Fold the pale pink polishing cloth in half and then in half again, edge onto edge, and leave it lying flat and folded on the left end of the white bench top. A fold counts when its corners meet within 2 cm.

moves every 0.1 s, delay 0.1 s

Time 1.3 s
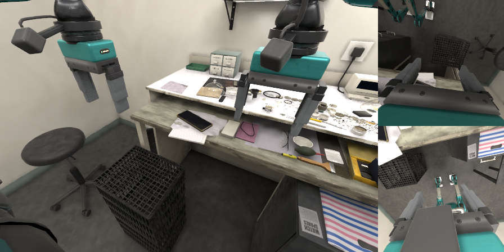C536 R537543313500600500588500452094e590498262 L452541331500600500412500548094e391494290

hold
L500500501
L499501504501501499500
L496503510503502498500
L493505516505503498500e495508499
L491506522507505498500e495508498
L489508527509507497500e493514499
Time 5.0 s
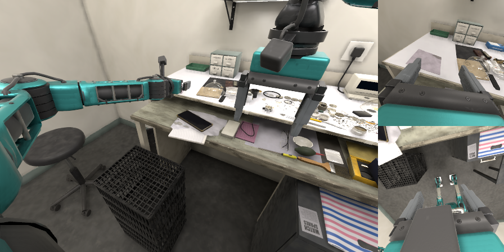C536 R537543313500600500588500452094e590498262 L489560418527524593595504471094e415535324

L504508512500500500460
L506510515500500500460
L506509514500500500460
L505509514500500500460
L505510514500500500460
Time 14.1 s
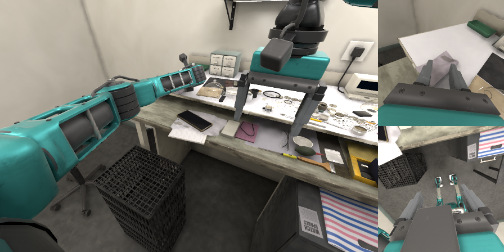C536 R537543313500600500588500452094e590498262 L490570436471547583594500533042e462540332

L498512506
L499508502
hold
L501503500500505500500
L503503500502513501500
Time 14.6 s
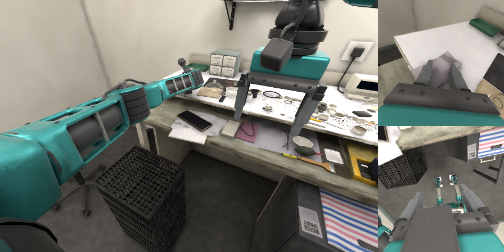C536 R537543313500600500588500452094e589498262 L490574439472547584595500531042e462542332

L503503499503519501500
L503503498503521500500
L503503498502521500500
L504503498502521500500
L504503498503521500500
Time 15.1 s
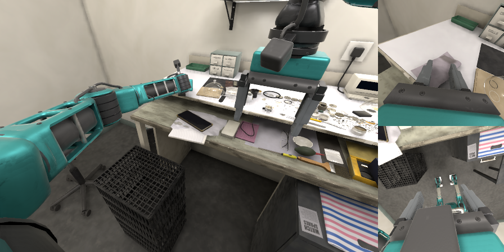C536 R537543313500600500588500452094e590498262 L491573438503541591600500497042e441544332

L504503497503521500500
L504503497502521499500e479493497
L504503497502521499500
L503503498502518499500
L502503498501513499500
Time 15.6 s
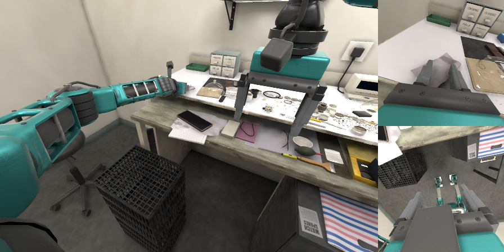C536 R537543313500600500588500452094e590498262 L493573437537535586592500460042e431541330

L502504498500509500500
L502504498501508500500
L503504498501508499500
L501504498500509499500
L500503499501510500500
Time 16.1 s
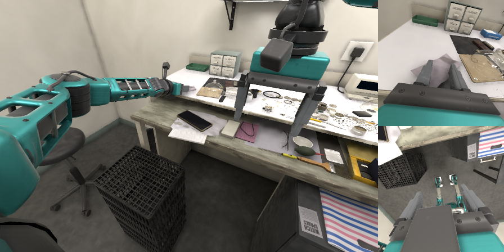C536 R537543313500600500588500452094e590498262 L494573436552532579584500445042e433531332

L500502499501511500500
L500501498500511499500
L500494498500508500500
L502486498499502501500e494492498
L506484496498492502500
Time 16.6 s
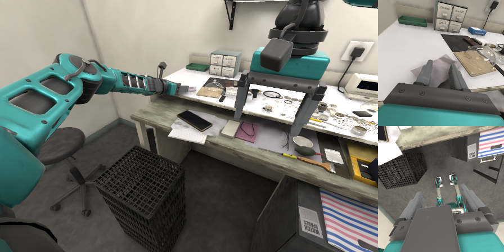C536 R537543313500600500588500452094e590498262 L495572436565531570573500432042e437526332

L509489491497484504500
L512493488495482505500
L510495489495482505500e494512499
L510495490495480505500e508504503
L512494489495479504500
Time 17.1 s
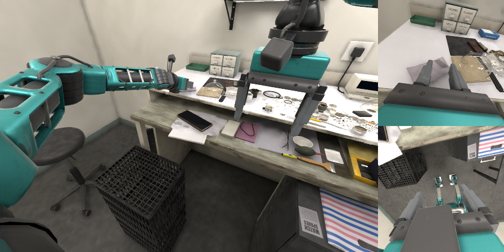C536 R537542313500600500588500452094e590498262 L500566431539540583590503456042e432527331

L511495489494479503500
L509497490494481503500
L507497493496486502500
L504498495498491502500
L502499498499495501500
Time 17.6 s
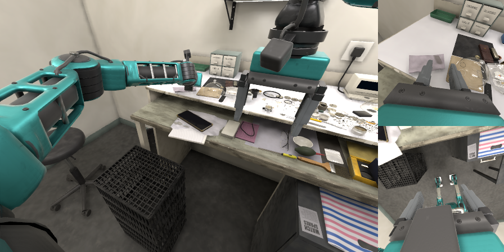C536 R537543313500600500588500452094e589498262 L505564425509549587599505487042e443526334

L501500499499498500500
hold
hold
L502505515500501500486
L503510530500502500500
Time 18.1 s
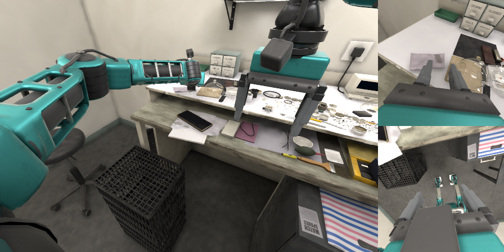C536 R537543313500600500588500452094e590498262 L505564426506550586599505490042e446526334

L504514535
L504513531500501500500
L502513520
L501514511501501500500
L500512505
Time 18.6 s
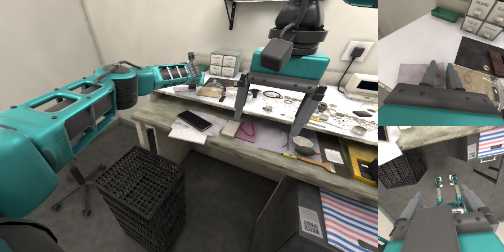C536 R537543313500600500588500452094e589498262 L507571441507550586599505488028e462533333

L500509502
L500504501500500500500
hold
hold
L500502500500500500497
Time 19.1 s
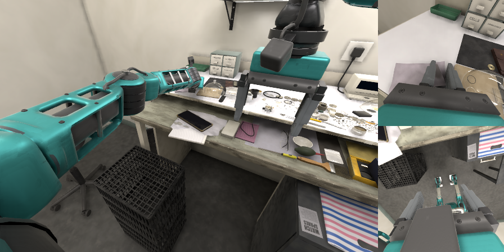C536 R537543313500600500588500452094e590498262 L507574442508550586599505488028e464535333

hold
hold
L500502500499500500497
hold
L500502500500500500497
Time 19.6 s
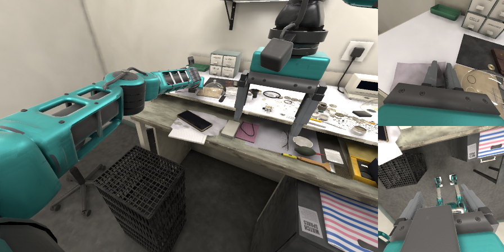C536 R537543313500600500588500452094e590498262 L507574442508550586599505488022e464535333

hold
L500502500499500500497
hold
L500502500500500500497
hold
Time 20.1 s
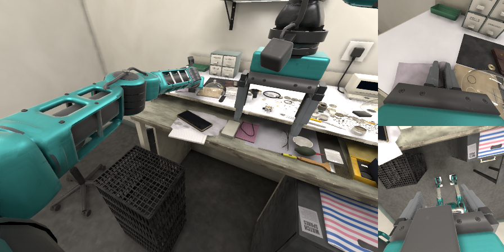C536 R537543313500600500588500452094e590498262 L507574442508550586599505488014e464535333

L500502500500500500497
hold
L501502500499500500497
hold
L501503500499500500497
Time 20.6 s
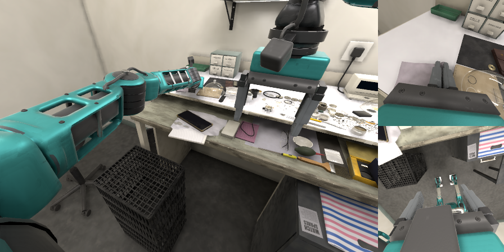C536 R537543313500600500588500452094e590498262 L507574442508550586599505488007e464535333

hold
hold
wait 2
L500502500500500500508
hold
hold
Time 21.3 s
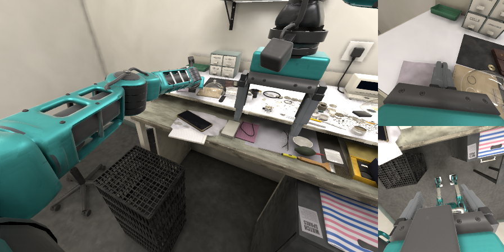C536 R537543313500600500588500452094e590498262 L507574442508550587599506488003e464535333

hold
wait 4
L499494499499499497500
L498486499499498494500
L496481499500496489500
L496483498500495486500
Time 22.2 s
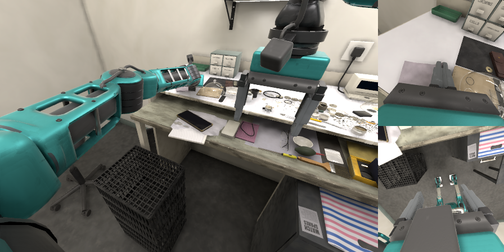C536 R537543313500600500588500452094e590498262 L507570441509550586600499490003e460532333

L497489499499496490500
L499494500500498495500
L500498500
hold
hold
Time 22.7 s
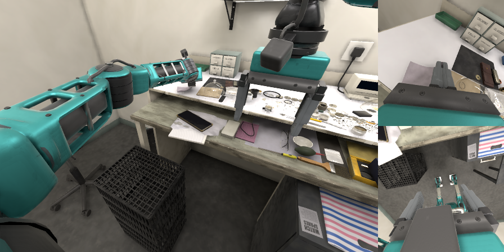C536 R537543313500600500588500452094e590498262 L505566441511549587599486495003e457531334

hold
L491499499500499488500
L483498499500497475500
L479497499500497470500
R500500500 L480499498500497470500
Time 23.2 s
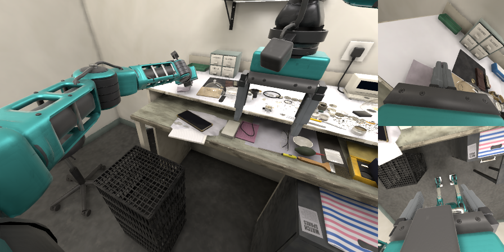C536 R538543313500600500588500452094e590498262 L500565441522544587591458499003e444533333

L478501499501496471500
L477505500502495472500
L479508500502495477500
L482509500501496484500
L485510500501497490500
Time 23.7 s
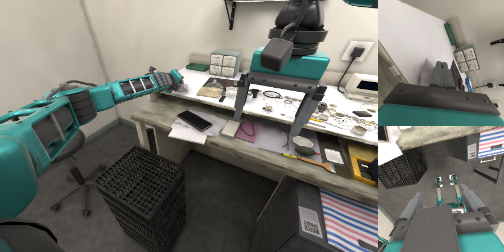C536 R537543313500600500588500452094e590498262 L488568440532529590562422504003e430543329

L488510500501498494500
L493507500
L497502500
hold
hold
L500500501500500500517
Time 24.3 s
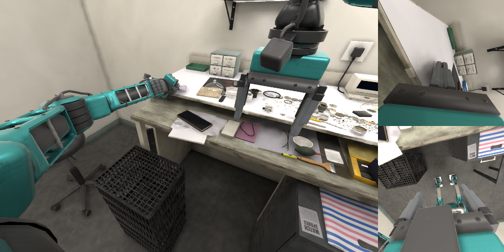C536 R537543313500600500588500452094e590498262 L485571440531527591558418504003e428547328

hold
hold
hold
hold
hold
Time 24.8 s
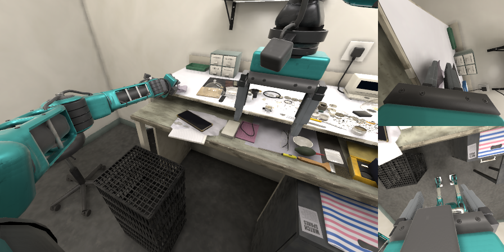C536 R537543313500600500588500452094e590498262 L485570440531527591558418504020e429547328

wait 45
L500499500
L499497500500499500500
L492495500500496500500
L486493500500492501500
L485490499499491506500
L489488497498492513500
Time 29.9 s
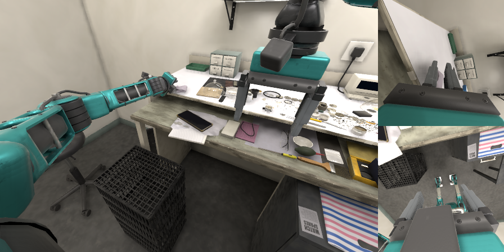C536 R537543313500600500588500452094e590498262 L480567440521528593560421510020e427546328

L496485494496495523500
L502485491494499530500e507474507
L506490484494506532500
L507498477495512532500
L506503472498516530500
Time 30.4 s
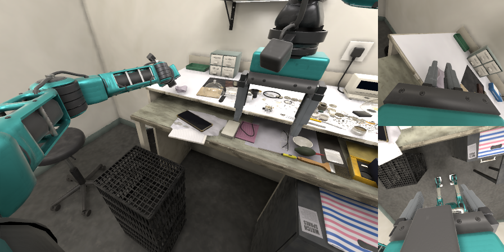C536 R537543313500600500588500452094e590498262 L480562433506542590593464511020e426535330

L508503470500518527500
L508504469501519521500
L507505470502518514500
L504504478502513508500
L503502487501508504500
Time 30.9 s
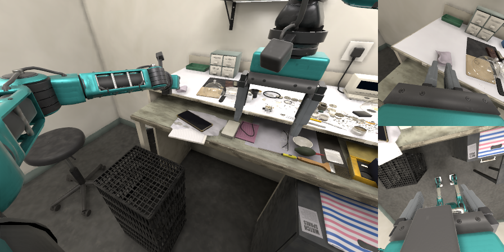C536 R537543313500600500588500452094e590498262 L484564417519544588598498480020e415533325

L502501494500504502500
L501501498
hold
hold
hold
L505501515502500499506
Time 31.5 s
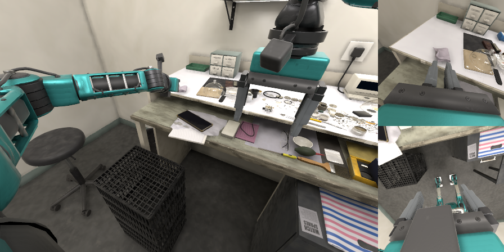C536 R537543313500600500588500452094e590498262 L484564415521544587597500476020e414533324

L509503530504499499500
L511504535505498499500
L511503534505497499500
L510504531505497499500
L508507527504498499500
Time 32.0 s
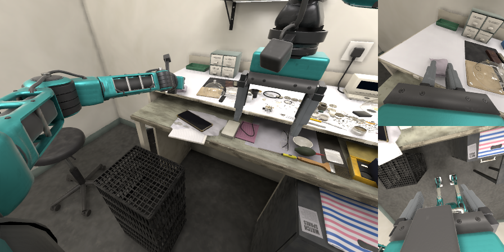C536 R537543313500600500588500452094e590498262 L490566433519536591598500480026e429536330

L505512518
L502515509
L500514503501500500500
L500511501
L500506500
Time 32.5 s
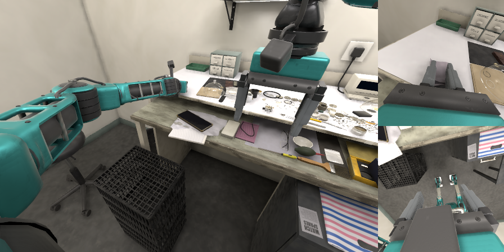C536 R537543313500600500588500452094e590498262 L491573438518534592598500481026e435541331

L501501500
L500494500
L499485499499501500500
L492482493498504500500
L484484487497507500500
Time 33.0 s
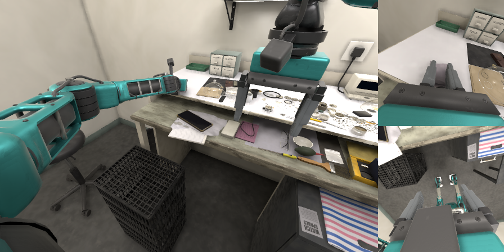C536 R537543313500600500588500452094e589498262 L490568437521535591598500478026e431538331

L480489484497509501500
L481493484497510501500
L486496488497508501500
L492498493498504500500
L497499497499502500500
